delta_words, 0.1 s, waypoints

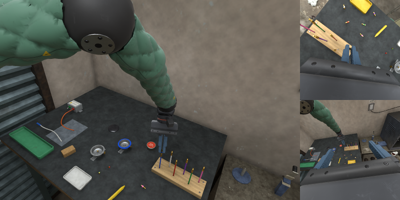R -17 167 31, 44 34 83, 89 -5 -45, 110. L 85 582 509, -4 87 -50, -99 2 11, 7. Camera 727, 3 54 84, 100 -6 0

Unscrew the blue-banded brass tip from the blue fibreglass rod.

R right 1 down 1 tipaway 0 L left 2 near 1 ccw 43 tipleft 1 close 7
